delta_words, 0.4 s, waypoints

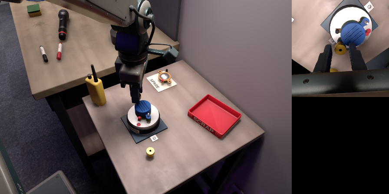R -34 411 402, 0 100 0, -17 0 -99, 30. Base. Camera 511, -2 73 69, 100 2 0

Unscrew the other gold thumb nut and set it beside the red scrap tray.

R right 0 cw 52
